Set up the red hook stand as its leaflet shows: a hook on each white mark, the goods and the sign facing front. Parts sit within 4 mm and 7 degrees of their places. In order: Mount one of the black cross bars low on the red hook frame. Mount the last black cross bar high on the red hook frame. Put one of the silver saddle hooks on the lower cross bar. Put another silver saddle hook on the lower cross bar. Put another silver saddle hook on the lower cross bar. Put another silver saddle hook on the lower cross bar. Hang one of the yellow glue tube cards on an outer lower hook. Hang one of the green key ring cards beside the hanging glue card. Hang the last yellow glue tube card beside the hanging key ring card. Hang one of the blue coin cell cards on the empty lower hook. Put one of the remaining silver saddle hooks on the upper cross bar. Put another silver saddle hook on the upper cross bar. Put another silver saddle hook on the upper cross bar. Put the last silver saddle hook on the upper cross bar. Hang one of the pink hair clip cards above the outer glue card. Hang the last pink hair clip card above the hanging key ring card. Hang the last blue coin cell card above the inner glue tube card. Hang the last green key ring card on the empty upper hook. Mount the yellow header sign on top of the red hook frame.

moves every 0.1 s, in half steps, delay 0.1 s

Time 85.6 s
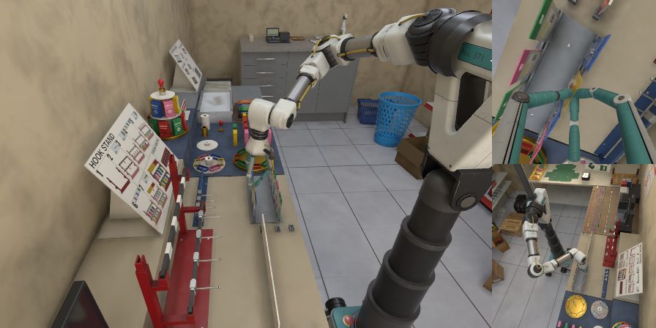C533 R507662466493600500400493494000t500493699i504504700m495504699e576555523

R502494498m512492495
R504480497m513492494
R508462499
R520448499
R536440495
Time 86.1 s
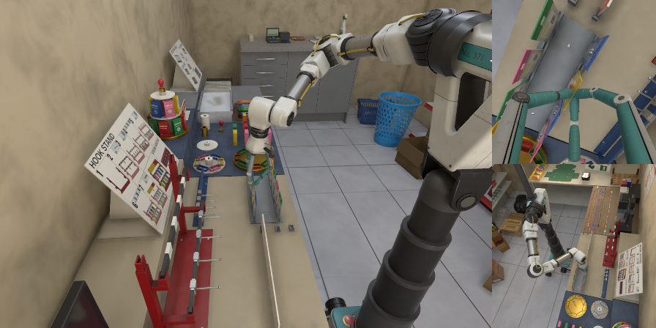C533 R507659466493600500400493494000t500493699i504503699m495504699e576554523

R558432484500500498500
R572428465
R561434435
R537446406500500498500e465504483
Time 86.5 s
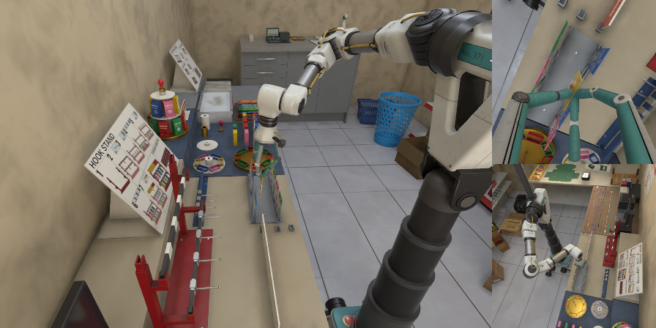C533 R514649465493600500400493494000t500493699i504503699m495504699e582549527

R505464382
R484476375501500496500
R474484372
R470486373
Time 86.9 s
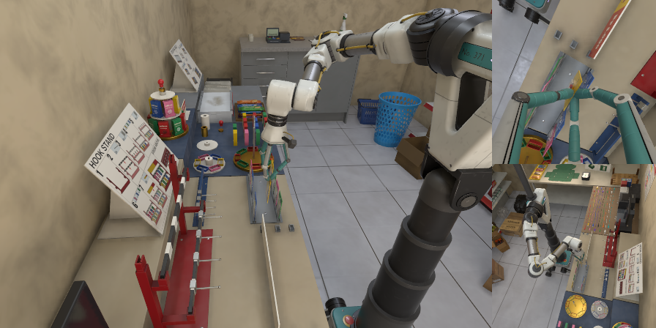C533 R519641446494600500400494494000t500493699i504503699m495504699e572552521

R470488373500500498500e408532420
R472488373
R470488373500500498500
R470488373
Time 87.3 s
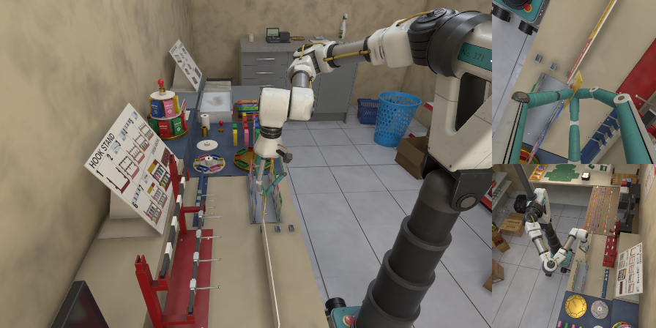C533 R513639423495600500400495494000t500493699i504503699m495504699e554559506

R468492373498500498500
R468498373
R466506376e442514391
R464512376500500500500
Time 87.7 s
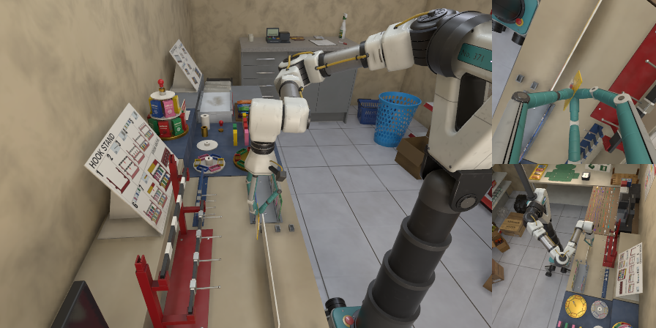C533 R507638401497600500400497494000t500493699i504503699m495504699e540564487

R462518378500500500500
R461526380
R461532382
R459536385498500500500
